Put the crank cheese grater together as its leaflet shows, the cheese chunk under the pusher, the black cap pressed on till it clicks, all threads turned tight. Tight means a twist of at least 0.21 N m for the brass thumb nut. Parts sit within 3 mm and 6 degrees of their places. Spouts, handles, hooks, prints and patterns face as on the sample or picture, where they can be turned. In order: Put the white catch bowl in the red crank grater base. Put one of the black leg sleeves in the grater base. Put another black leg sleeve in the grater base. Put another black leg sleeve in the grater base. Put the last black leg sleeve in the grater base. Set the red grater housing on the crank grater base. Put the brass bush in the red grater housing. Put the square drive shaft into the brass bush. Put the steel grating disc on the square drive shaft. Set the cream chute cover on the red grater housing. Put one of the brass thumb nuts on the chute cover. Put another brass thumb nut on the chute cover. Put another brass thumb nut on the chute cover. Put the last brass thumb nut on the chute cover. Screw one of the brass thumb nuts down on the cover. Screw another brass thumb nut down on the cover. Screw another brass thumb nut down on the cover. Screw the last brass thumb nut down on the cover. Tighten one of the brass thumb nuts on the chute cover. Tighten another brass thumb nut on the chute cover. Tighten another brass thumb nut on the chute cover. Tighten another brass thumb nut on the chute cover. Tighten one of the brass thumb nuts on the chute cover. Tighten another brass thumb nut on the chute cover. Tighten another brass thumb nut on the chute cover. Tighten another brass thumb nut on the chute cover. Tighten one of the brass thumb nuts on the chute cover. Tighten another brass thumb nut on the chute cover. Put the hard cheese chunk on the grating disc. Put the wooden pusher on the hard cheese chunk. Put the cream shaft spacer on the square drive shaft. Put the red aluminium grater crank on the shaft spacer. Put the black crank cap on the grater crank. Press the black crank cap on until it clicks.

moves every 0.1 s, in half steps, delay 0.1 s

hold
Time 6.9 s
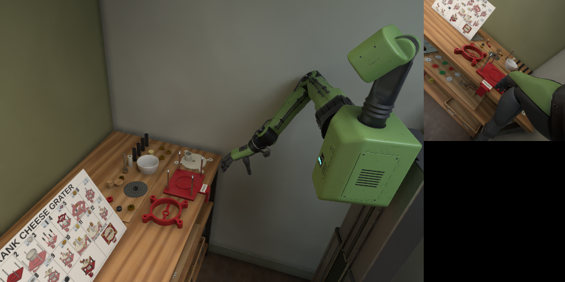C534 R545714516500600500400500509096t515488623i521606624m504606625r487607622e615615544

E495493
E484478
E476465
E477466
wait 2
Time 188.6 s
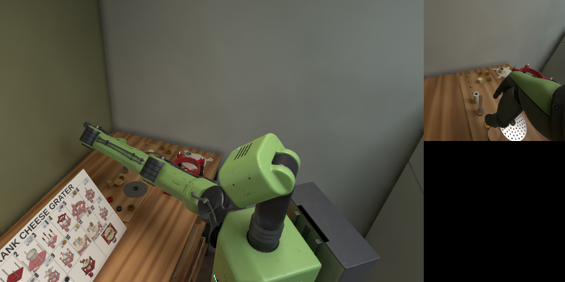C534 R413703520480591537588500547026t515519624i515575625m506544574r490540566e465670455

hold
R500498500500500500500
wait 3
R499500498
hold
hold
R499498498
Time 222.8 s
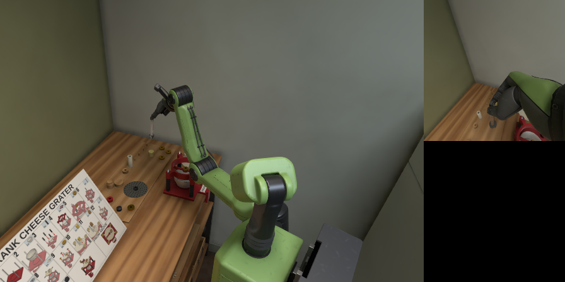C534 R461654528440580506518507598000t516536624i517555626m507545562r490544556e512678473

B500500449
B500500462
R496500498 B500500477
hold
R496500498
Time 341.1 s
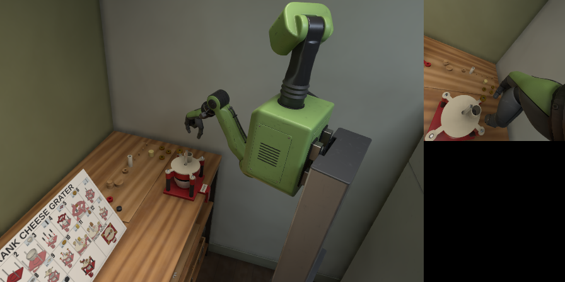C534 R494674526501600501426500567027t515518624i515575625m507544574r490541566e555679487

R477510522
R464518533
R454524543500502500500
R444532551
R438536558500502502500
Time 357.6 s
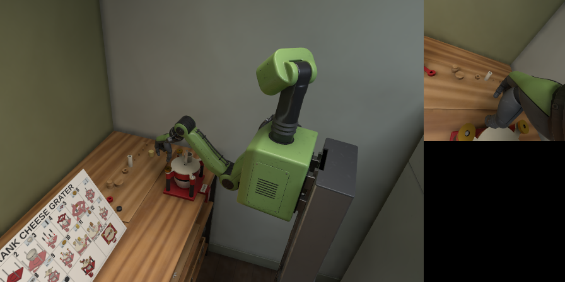C534 R460706527496600493430502572029t514516624i515577625m506544574r490540566e536699493

R478530604498536505500
R487536604497536507500
R493540604499534508500
R502544604499532508500
R509546603499532508500
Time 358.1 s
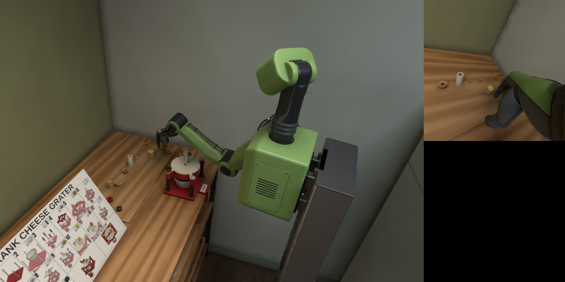C534 R456716554489599493456502590029t514516624i515577625m506544574r490540566e536692505

R519548600499532508500
R526546595500530509500
R528544580500526509500
R525544563501520507500
R517542536
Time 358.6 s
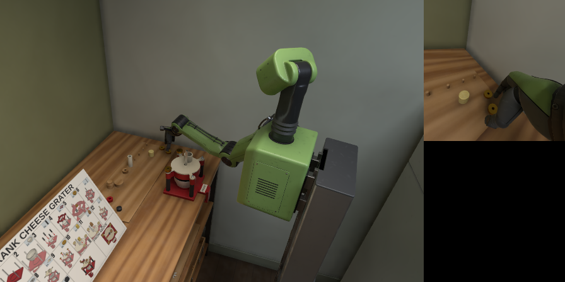C534 R461728577480598495480501598029t514516624i515577625m506544574r490540566e537687513

R510536513
R504522502500498500500
hold
hold
hold
hold
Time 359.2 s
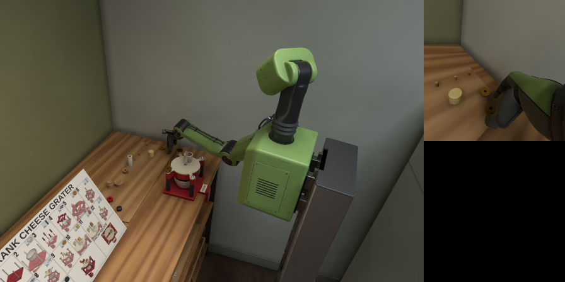C534 R462733579480598496480500598029t514516624i515577625m506544574r490540566e538687513

R500512500
R500524500500498500500
R500526500
R500518500502498501500
R500508500
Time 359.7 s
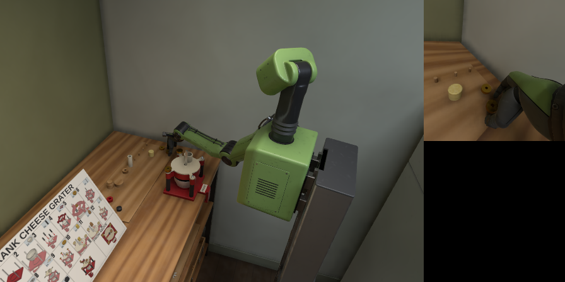C534 R462738579479598495479500598029t514516624i515577625m506544574r490540566e537688513

hold
R500500500500500500500
hold
Rt501505500i500496500
Ri500495500
Rt500505500i500495500
Rt500504500i500495500
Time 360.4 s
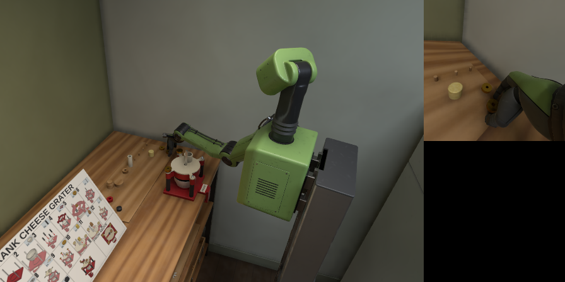C534 R462739579479598496479500598024t515520624i515574625m506544574r490540566e537688513

Rt500504500i500495500
Rt500504500i500495500
Rt500504500i500495500
Rt500504500i500495500
Rt500504500i500495500
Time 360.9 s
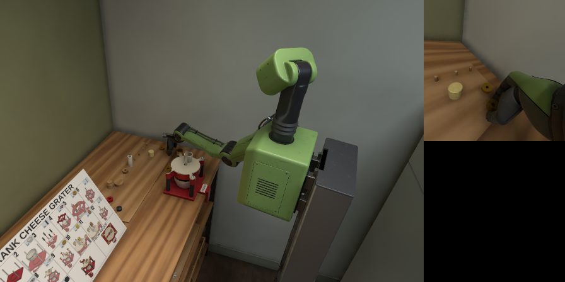C534 R462738579479598496479500598014t515526624i515567626m506544574r490540566e537688513

Rt500501500i500498500
Rt500505498i500494498m500500499r500500499
Rt501510498i502490497m500500497r500500497
Rt501512497i502489497
Ri502489497m500500497r500500497
Rm500500497r500500497
Rm500500497
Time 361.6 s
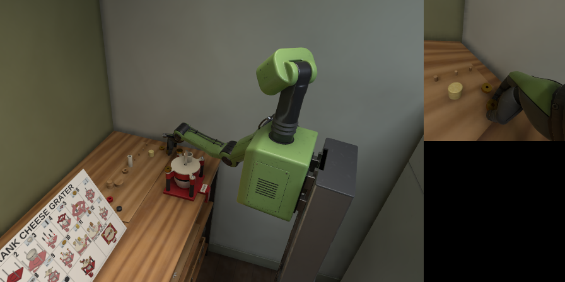C534 R462739579479598496479500598012t515527624i516565625m506544571r490540562e537688513

R500498500m500500497r500500497
R500492500
R500482500500502500500m500500497r500501497
R500472500
R499462497500502500500m500500497r500501498
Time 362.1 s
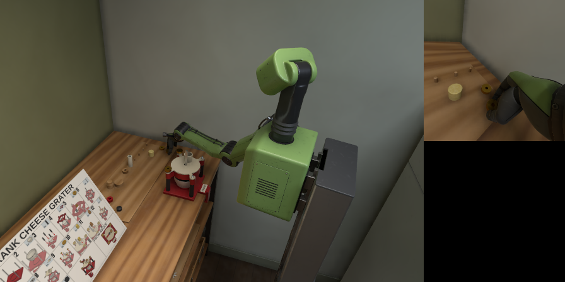C534 R462736579479598496479500598012t515527624i516565625m506544566r490541558e538688513

R496448489500502500500
R492434479
R487422459500498500500m500501499r500502499
R485418439498494499500
R489420425498490499500
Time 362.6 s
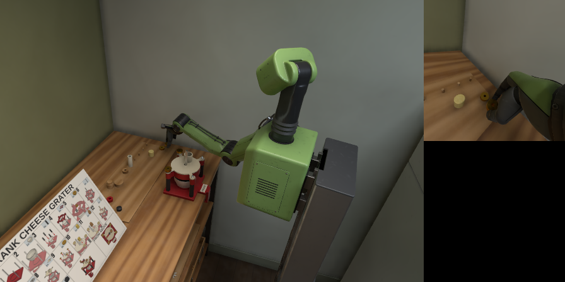C534 R460720573479598496479500598012t515527624i516565625m506544563r490543556e538688513

R495422421500490500500
R504432427500490500500
R506444437498492499500
R507458450498494499500
R506470466
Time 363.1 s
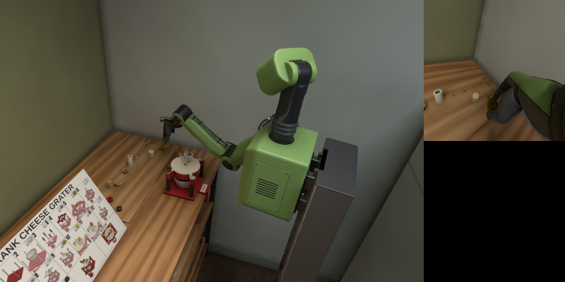C534 R461701555479598494472500596013t515527624i516565625m506545563r490544555e538691509

R503486479
hold
hold
R500500500500500500500
hold
hold
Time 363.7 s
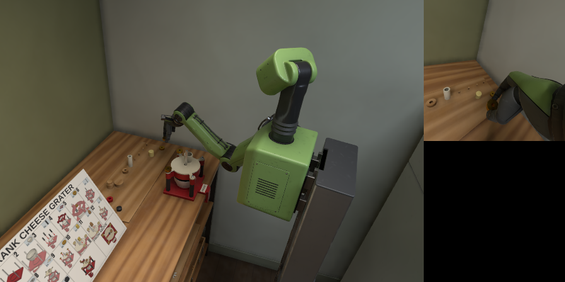C534 R462699551479598493471501596013t515527624i516565625m506545563r490544555e538691508

B500500495
B500500481
B500500462
B500500447
R504500501t502511497i501489497 B500500443
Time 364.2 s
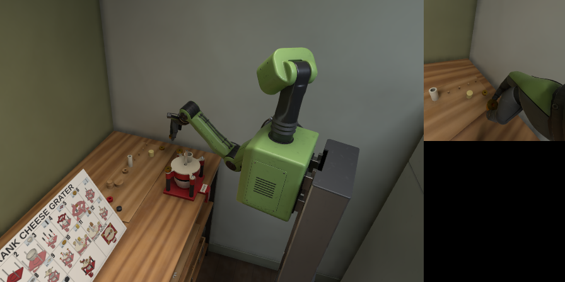C534 R475699561479598495480501598013t515527624i516565625m506545563r490544555e546691511

B500500448
B500500462
B500500481
R496498499
R496498499
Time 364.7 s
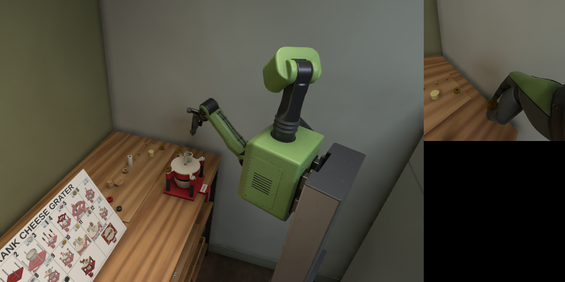C534 R493699571478598498492501600013t516527624i515565625m506545563r490544555e558691512

hold
hold
hold
R503500484500498500500
R507500467500494498500
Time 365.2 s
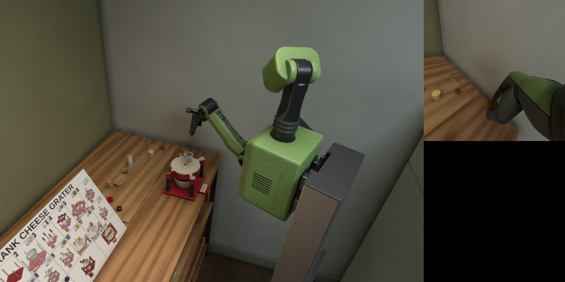C534 R492699569478598497491501600012t516527624i515565625m506545563r490544555e557692512

R515498446500492498500
R520496433502490498500
R527496420500488498500
R533496411500486498500
R536496407500486498500
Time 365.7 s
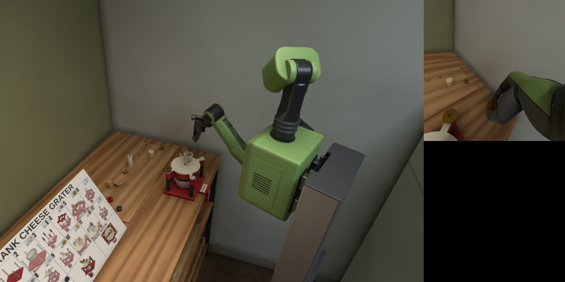C534 R498698551480598496481500598013t516527624i515565625m506545563r490544555e564699503

R539496412498486498500
R533508429498488498500
R523524448498490500500
R512534472t500511497
R502532490500496500500
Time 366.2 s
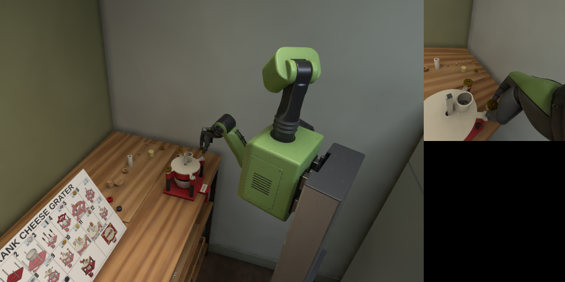C534 R506701535481598494471500596013t516527624i515565625m506545563r490544555e573704493

R498520500
hold
hold
R500500500
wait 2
R500504500
R500508498
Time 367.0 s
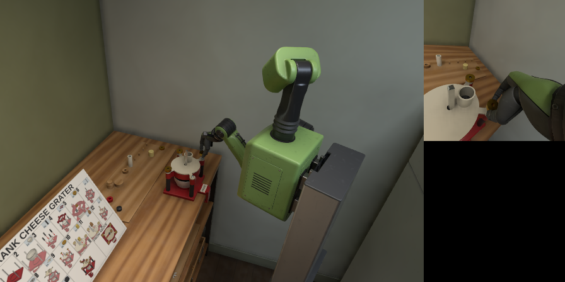C534 R506704535481598494470500595013t515527624i515565625m506545563r490544555e575705491

R500510498
R500508500
R500508500500498500500
R500508500
hold
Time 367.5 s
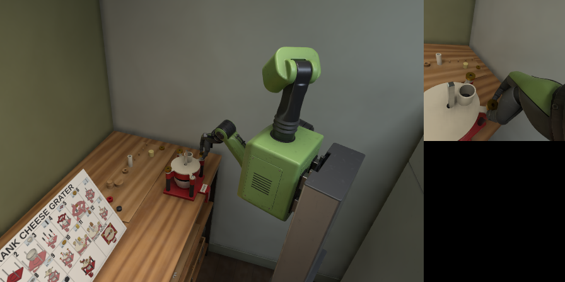C534 R506707535481598494470500595013t515527624i515565625m506545563r490544555e576706490

hold
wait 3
R500502500
R500506498500498498500
R500508498
R500506500
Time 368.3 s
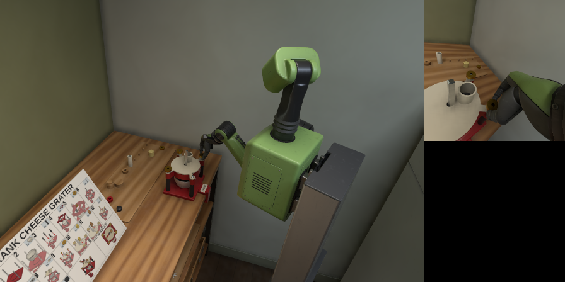C534 R506708534482598494469500595013t515527624i515565625m506545563r490544555e577706490

R500504500
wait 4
R500502500
hold
hold
Rt500506499i501494499
Rt500499500i500499500
Rt500498500i500501500
Rt500497500i500503500
R500502498t500497500i500504500
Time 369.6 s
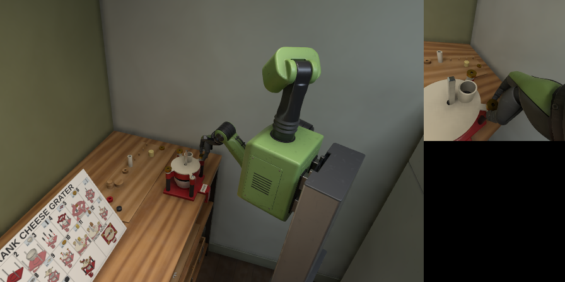C534 R506709535482598494469500595015t515526624i515566626m506545563r490544555e577706490

Rt500493500i500508500m500499503r500499502
Rt500494500m500500506r500499505
Rm500500506r500499505
Rm500500506r500499505
Rm500499505r500499505
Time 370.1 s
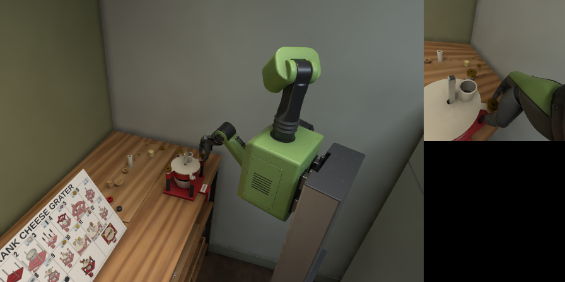C534 R506709534482598494469500595026t515519624i515575626m506544568r490542560e577706489

R500492500m500499504r500499504
R500480500r500499503
R499470506500502498500r500499502
R496464518500504498500
R494466540503506495500
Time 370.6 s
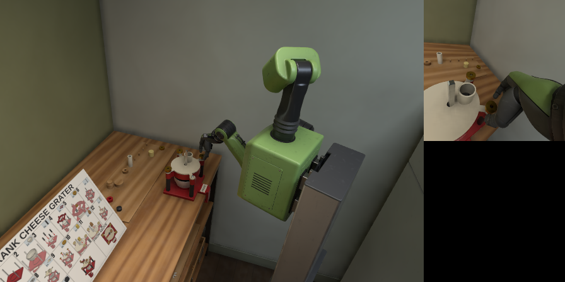C534 R506704535483598494470500595026t515518624i515575626m506543574r490540566e573704493

R494478568504508489500
R495486583505510487500
R499486585504510489500
R503484572504508491500
R506486552504506493500
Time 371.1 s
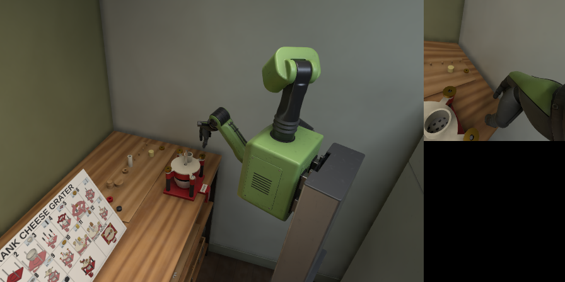C534 R505699554492600499477500597026t515518624i515575626m506543574r490540566e567697507

R506490532503504496500
hold
R501498504
hold
R500500500
B500500504
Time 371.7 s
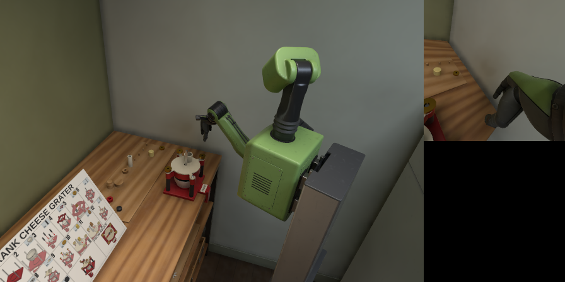C534 R506697560494600500480499598026t515518624i515575626m506543574r490540566e567695510

B500500516
B500500534
B500500551
R496500499 B500500562
R496500499 B500500567
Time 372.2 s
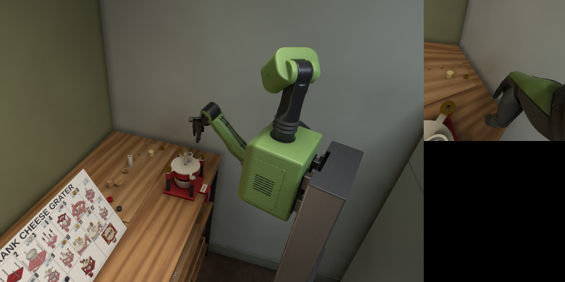C534 R491698552494600500469499595026t515518624i515575626m506543574r490540566e554695509

B500500566
B500500561
B500500550
B500500535
R503500499 B500500517
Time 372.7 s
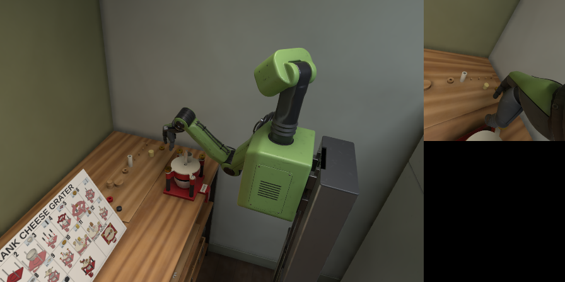C534 R463698532494600498449499586026t515518624i515575626m506543574r490540566e536695505

hold
R503500502
hold
hold
hold
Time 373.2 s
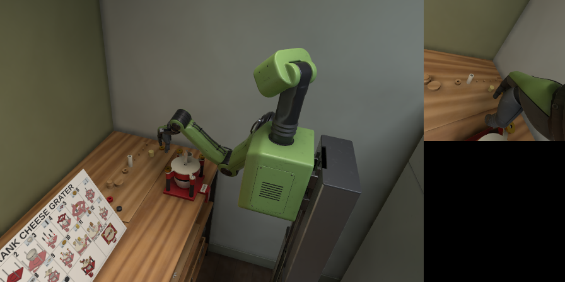C534 R461698531494600498447498585026t515518624i515575626m506543574r490540566e535695505

R493504512500502500500t500498500i500502500
R483510527501502498500
R474518543501502498500
R466524554501504498500
R465530568501506498500
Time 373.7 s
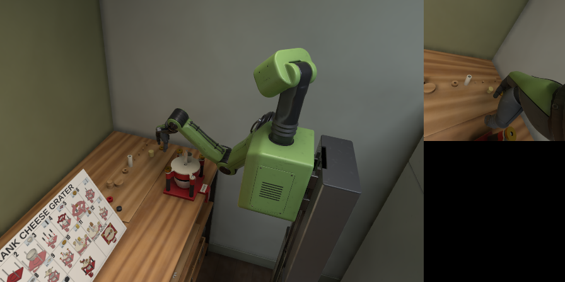C534 R457700538496600499449499586028t515516624i515577626m506543574r490540566e533692507

R466534578503506499500
R471538585503508499500
R476540589501508498500
R481542587501508498500
R490544585501508498500
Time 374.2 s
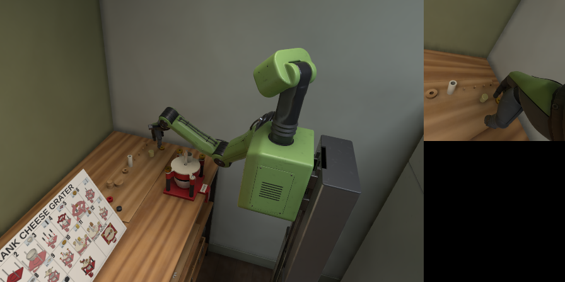C534 R449709557498600500454499589029t515516624i515577626m506543574r490540566e528687511

R498544583501508498500
R505544580503508499500
R512546576502508501500
R519544568500508500500
R520544552500506500500
